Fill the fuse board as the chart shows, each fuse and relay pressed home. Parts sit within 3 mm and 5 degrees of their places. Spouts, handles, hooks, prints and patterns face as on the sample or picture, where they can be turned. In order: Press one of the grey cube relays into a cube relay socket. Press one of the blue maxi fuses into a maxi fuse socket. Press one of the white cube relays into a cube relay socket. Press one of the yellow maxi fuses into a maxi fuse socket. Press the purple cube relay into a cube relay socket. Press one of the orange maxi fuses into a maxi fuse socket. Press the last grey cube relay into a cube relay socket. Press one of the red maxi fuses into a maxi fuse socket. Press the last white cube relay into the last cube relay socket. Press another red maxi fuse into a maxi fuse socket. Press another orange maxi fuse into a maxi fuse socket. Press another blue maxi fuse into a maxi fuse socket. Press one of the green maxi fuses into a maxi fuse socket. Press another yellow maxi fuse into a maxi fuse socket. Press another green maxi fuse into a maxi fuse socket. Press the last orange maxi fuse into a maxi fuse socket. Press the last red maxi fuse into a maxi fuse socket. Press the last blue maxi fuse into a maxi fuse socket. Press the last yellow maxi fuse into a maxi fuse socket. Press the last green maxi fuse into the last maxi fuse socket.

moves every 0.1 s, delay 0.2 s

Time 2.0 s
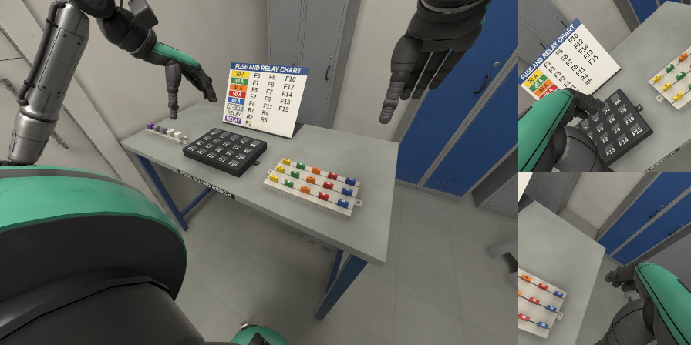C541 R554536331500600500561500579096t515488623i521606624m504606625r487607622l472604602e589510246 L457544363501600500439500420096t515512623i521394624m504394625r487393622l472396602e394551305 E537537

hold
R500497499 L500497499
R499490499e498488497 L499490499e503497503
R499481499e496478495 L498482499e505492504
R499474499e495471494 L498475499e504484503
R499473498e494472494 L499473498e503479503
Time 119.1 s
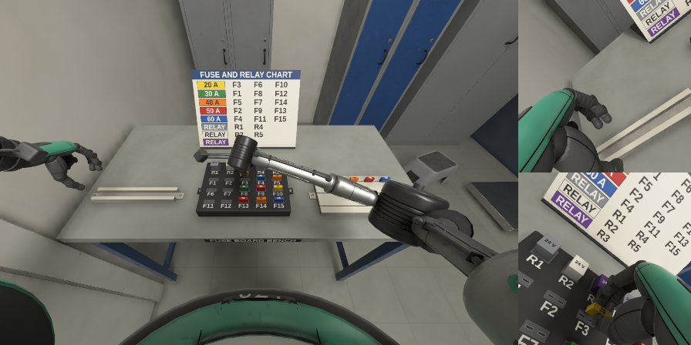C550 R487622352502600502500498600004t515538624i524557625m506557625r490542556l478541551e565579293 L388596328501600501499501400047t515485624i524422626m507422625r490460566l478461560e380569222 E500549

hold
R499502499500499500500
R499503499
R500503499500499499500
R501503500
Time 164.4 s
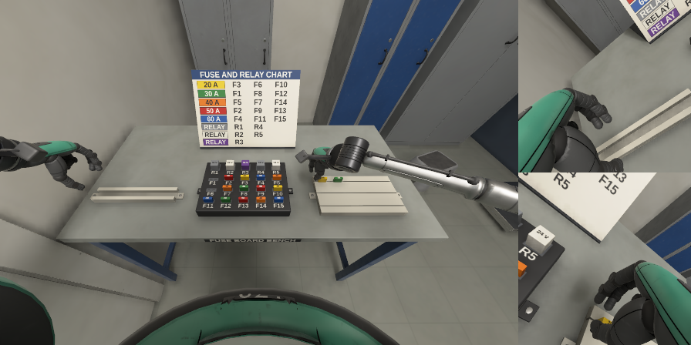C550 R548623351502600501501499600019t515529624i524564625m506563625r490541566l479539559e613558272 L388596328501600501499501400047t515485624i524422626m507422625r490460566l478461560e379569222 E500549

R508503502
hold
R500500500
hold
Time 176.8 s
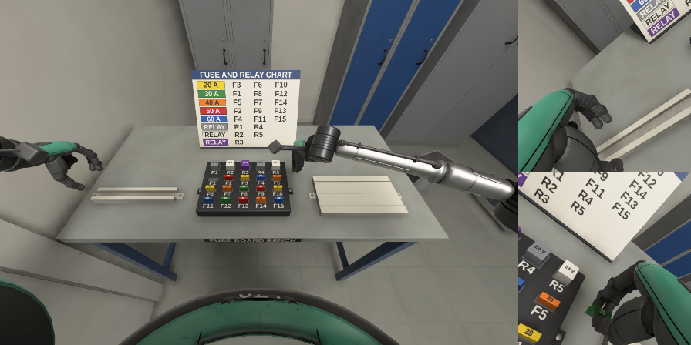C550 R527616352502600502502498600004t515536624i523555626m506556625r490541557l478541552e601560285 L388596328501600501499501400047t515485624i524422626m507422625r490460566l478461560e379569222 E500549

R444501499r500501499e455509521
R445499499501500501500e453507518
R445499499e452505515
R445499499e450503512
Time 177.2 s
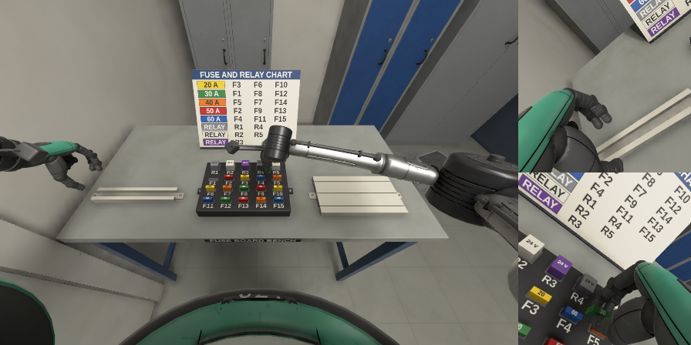C550 R503616352502600501502499600004t515536624i524555626m506556625r490542556l478541551e582564297 L388596328501600501499501400047t515485624i524422626m507422625r490460566l478461560e379569222 E500549

R444500499e448501508
R444500499e447500504
R447501499e448499501
R458508499
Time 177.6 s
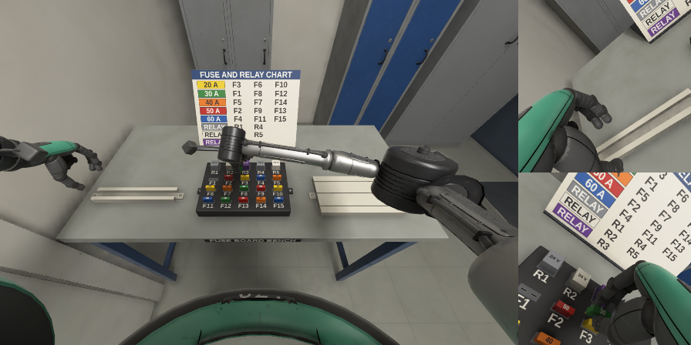C550 R479616352501600502502498600004t515536624i524555626m506556625r490543556l478542551e560565302 L388596328500600501499501400047t515485624i524422626m507422625r490460566l478461560e379569222 E500549

R471514500
R486514500
R496512500501500501500
hold
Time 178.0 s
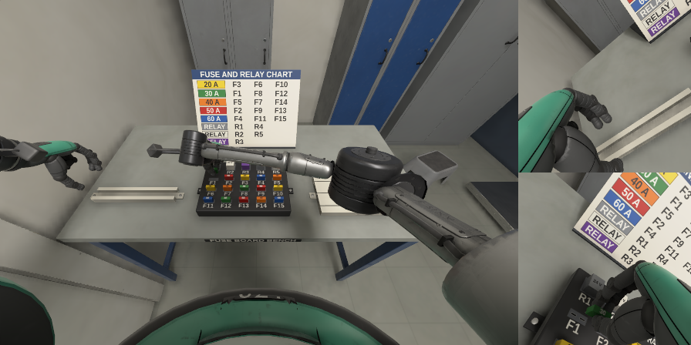C550 R460619352501600502502498600004t515536624i524555626m506556625r490543556l478542551e541565301 L388596327501600501499501400047t515485624i524422626m507422625r490460566l478461560e380569222 E500549

R500502500
hold
hold
R499501499498501500500
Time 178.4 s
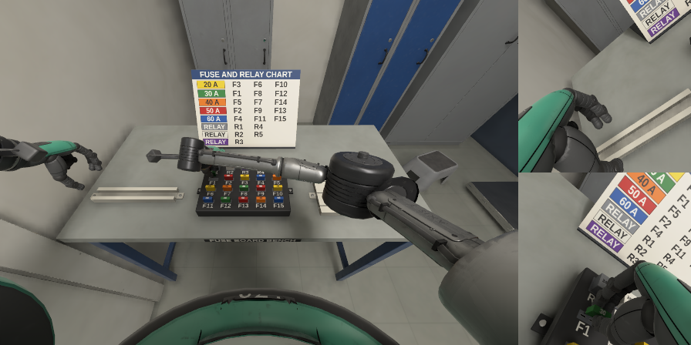C550 R459622352501600503502497600004t515536624i524555626m506556625r490543556l478542551e540567300 L388596328501600501499501400047t515485624i524422626m507422625r490460566l478461560e379569222 E500549

R499503499496502500500
R499503500
R501503501
R501503501
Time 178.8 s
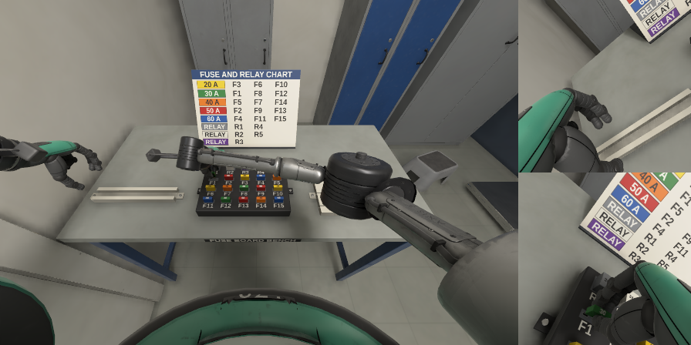C550 R458623352501600500504500600004t515536624i524555626m506556625r490543556l478542551e539567300 L388596328501600501499501400047t515485624i524422626m507422625r490460566l478461560e379569222 E500549

R502504502
R501506501
R500507500
R500505499
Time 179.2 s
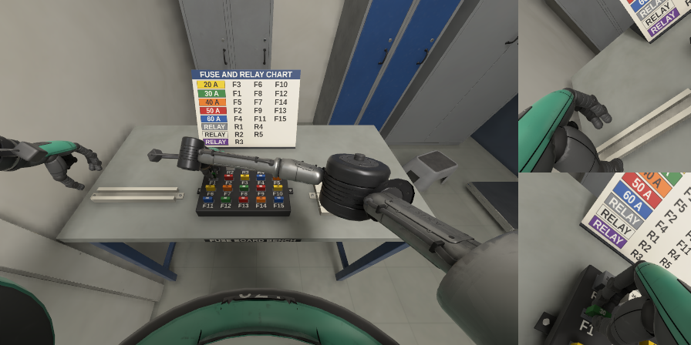C550 R459625352501600499504501600004t515536624i524555626m506556625r490543556l478542551e538567300 L388596328501600501499501400047t515485624i524422626m507422625r490460566l478461560e379569222 E500549

R500504499
hold
hold
R500507500t503520492i497488495m500492496r500500501l500500501
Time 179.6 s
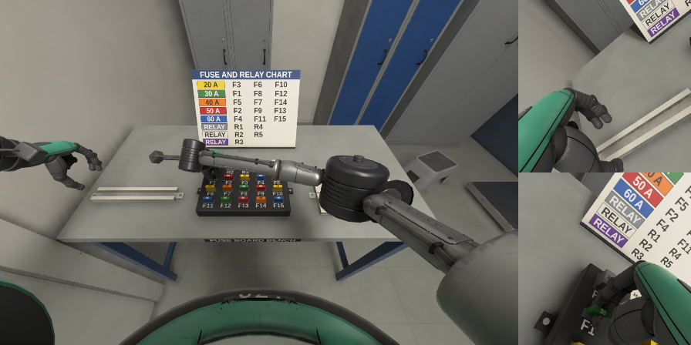C550 R459626352501600500504500600004t515536624i524555626m506555624r490543556l478542551e538568300 L388596328501600501499501400047t515485624i524422626m507422625r490460566l478461560e379569223 E500549

R501511500t505530487i496483493m499487494
R501512499t505530486i496483492
R501514499r500501499
R501515499l501500499
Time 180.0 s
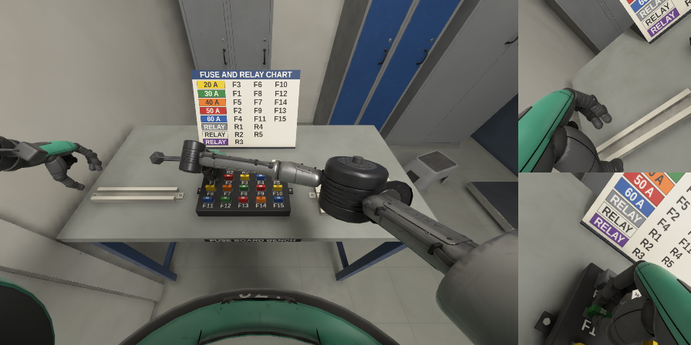C550 R459627353500600500504500600003t515536624i524554625m506555624r490543557l478542551e538568299 L388596328501600501499501400047t515485624i524422626m507422625r490460566l478461560e379569223 E500549

Rt504530486i496485493m500487493
R500506499
R500502500
R500499500
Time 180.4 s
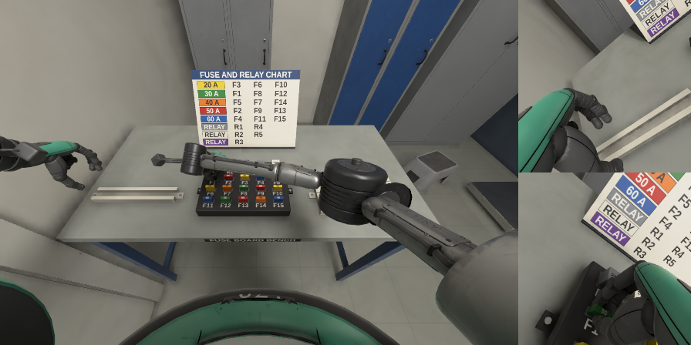C550 R459628353500600500504500600003t514537624i524554625m504555624r490543556l478542551e538569299 L388596328501600501499501400047t515485624i524422626m507422625r490460566l478461560e379569223 E500549

R500497500
R499497500
hold
hold
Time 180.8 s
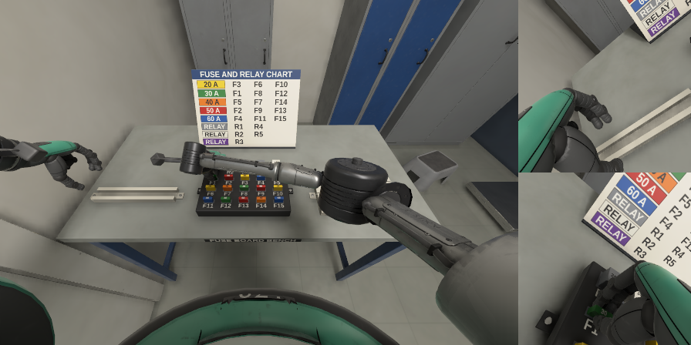C550 R459628352501600499504501600003t514536624i523554625m504555624r490543556l478542551e538569298 L388596327501600501499501400047t515485624i524422626m507422625r490460566l478461560e379569222 E500549

hold
R500498500t502516495i499492497m501493497
Rt501500500i500500501m500499500
Rt500499500i500501500m500501500
R500497499t500501500i500500499m500500499e499495502
R501491499t500501499i500500499m500500499
R504484499t500500499i500501499m500501499
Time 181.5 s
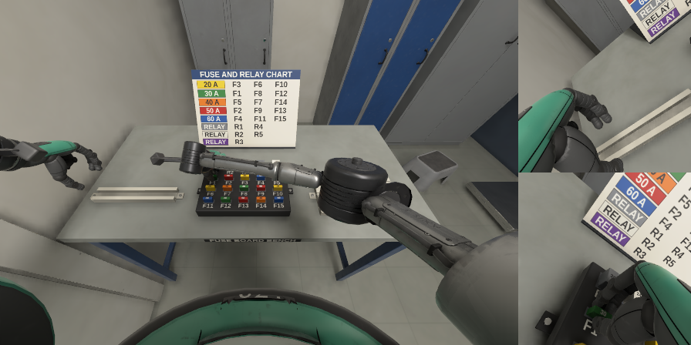C550 R459628352501600499504501600007t514534624i523555626m504556625r490543556l478542551e538569299 L388596328501600501499501400047t515485624i524422626m507422625r490460566l478461560e379569222 E500549

R515480497t500494499i500509500m499508500r500499502l500499501
R527479495t501488500i500515500m501514501r500498503l500499503
R540483493t501484501i500518501m502518501r500498507l500498506
R548488491t501486500i500514500m502514500r500500505e550498503
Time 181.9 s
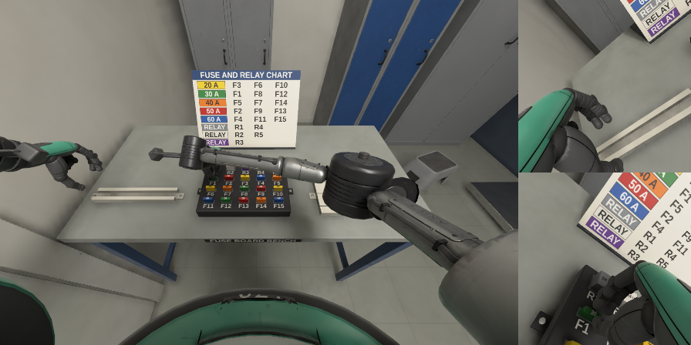C550 R461622352501600500504500600010t514533624i523558625m504558624r490543556l478541551e542567301 L388596328501600501499501400047t515485624i524422626m507422625r490460566l478461560e380569222 E500549

R552491490t500492500m502508500r500499503
R552491489500500499500t500496500r500500502l500500502
R552491489500499499500
R552492490r500500502l501500502e550493487
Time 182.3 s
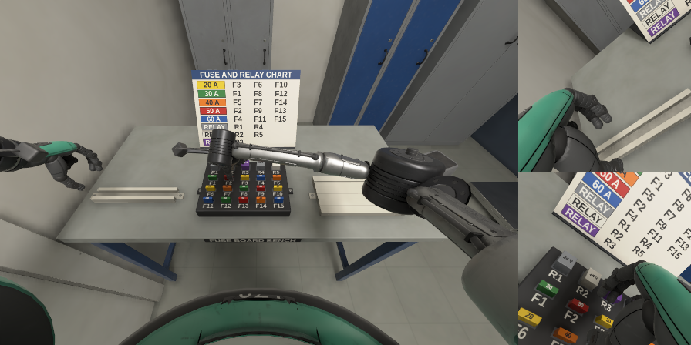C550 R480616348500600500504500600044t515517624i523576625m505577625r490542562l478539557e562566301 L388596327501600501499501400047t515485624i524422626m507422625r490460566l478461560e379569222 E500549

R552492490r500500502e549490484
R552492490e548489480
R552492490r500499501l500500501
R552491489
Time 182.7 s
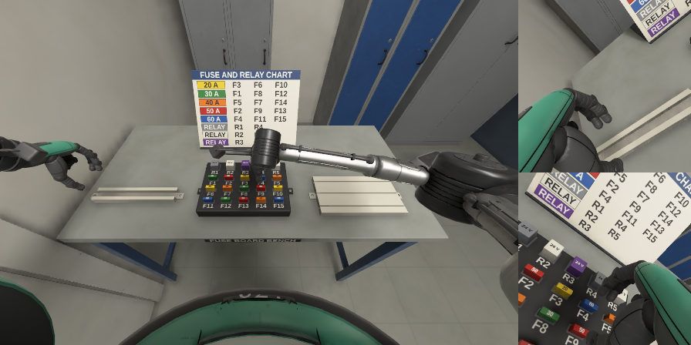C550 R502612344501600501503499600047t515516624i523577625m506577625r490541565l479539559e584564296 L388596328501600501499501400047t515485624i524422626m507422625r490460566l478461560e379569222 E500549

R552491489r500499501
R551491490500499499500
R551492490
R551491490e535476459
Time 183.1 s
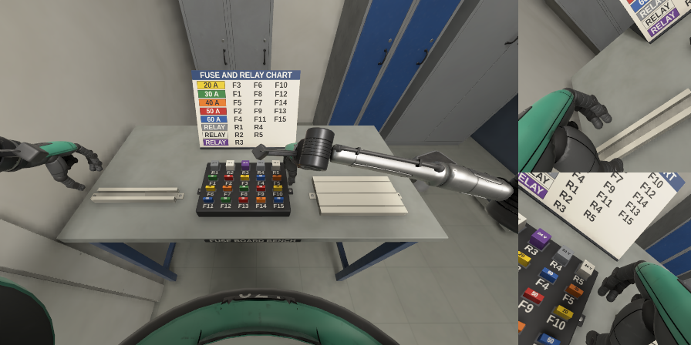C550 R525608339501600500503500600047t515516624i523577625m506577625r490540566l479539559e604559283 L388596328501600501499501400047t515485624i524422626m507422625r490460566l478461560e379569222 E500549

R551491490e531473457
R551491490
R551491490
R551491490500499500500
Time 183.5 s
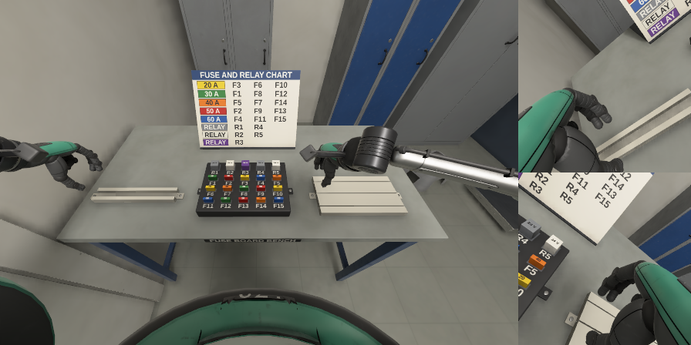C550 R547604334502600501502499600047t515516624i523577625m506577625r490540566l479539559e619549265 L388596328501600501499501400047t515485624i524422626m507422625r490460566l478461560e379569222 E500549

R551491490
R550491491
R544492492
R537493493
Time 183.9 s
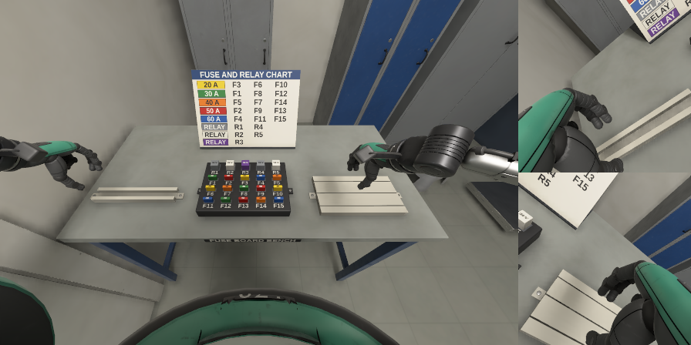C550 R569600330501600501501499600047t515516624i523577625m506577625r490540566l479539559e626538244 L388596328501600501499501400047t515485624i524422626m507422625r490460566l478461560e379569222 E500549

R527495495
R517497497
R508499499
hold
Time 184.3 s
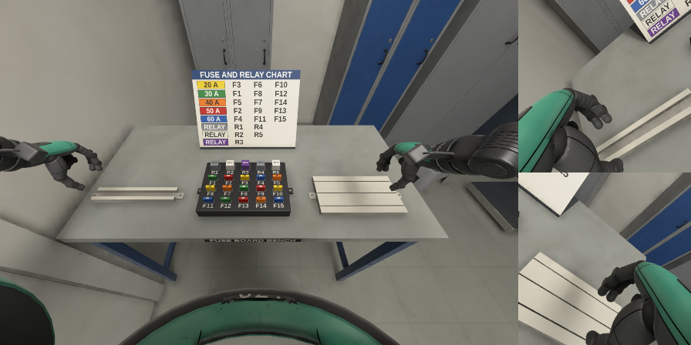C550 R585597327501600501501499600047t515516624i523577625m506577625r490540566l479539559e627530230 L388596328501600501499501400047t515485624i524422626m507422625r490460566l478461560e379569222 E500549

R501500500
hold
hold
hold
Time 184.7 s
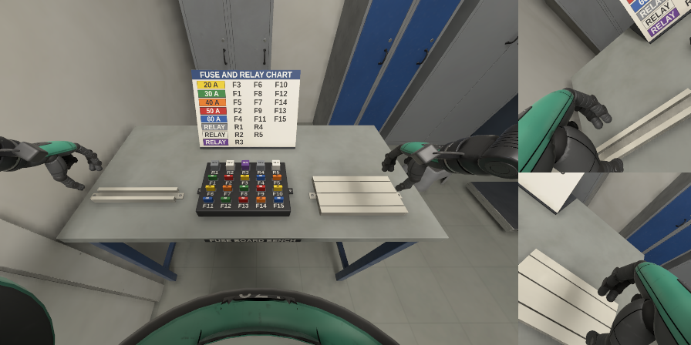C550 R587597326502600501501499600047t515516624i523577625m506577625r490540566l479539559e626530229 L388596328501600501499501400047t515485624i524422626m507422625r490460566l478461560e379569222 E500549

hold
hold
hold
hold
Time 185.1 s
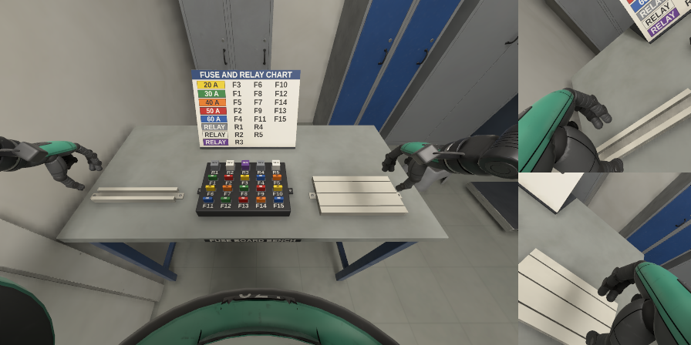C550 R587597326502600500501500600047t515516624i523577625m506577625r490540566l479539559e626529229 L388596328501600501499501400047t515485624i524422626m507422625r490460566l478461560e379569222 E500549

hold
hold
hold
hold
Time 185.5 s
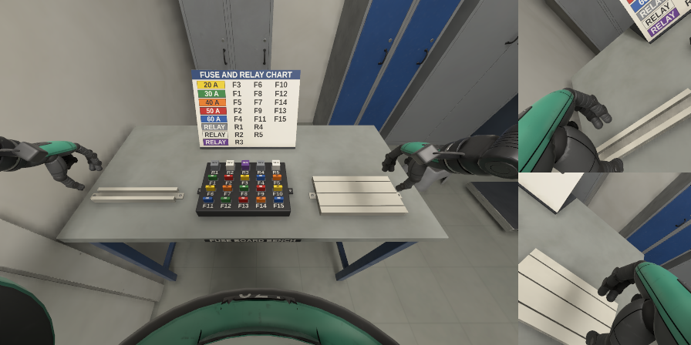C550 R587597326502600500501500600047t515516624i523577625m506577625r490540566l479539559e626529229 L388596328501600501499501400047t515485624i524422626m507422625r490460566l478461560e379569222 E500549

done
